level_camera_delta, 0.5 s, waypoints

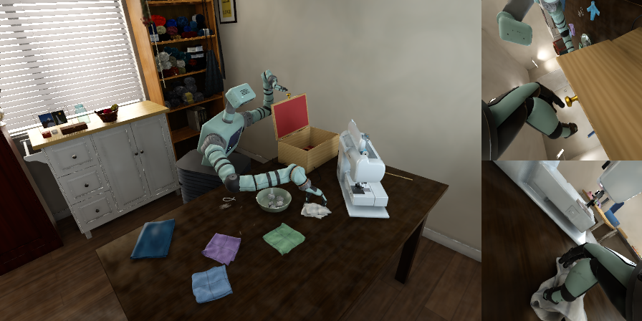R 298 829 1050, 1 100 0, 96 -1 -28, 53, tips 12 6 104, 18 72 105, 4 72 105. L 255 432 1744, 82 37 -44, 43 11 90, 22, tips 13 -15 104, 13 -63 105, 5 -37 62. Base. Camera 845, -4 47 88, 100 8 0

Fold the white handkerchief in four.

R500504500500500500499t501501501i500499500m499501500 L500500500500500500499t500500500i500500500m500500500 B500500500
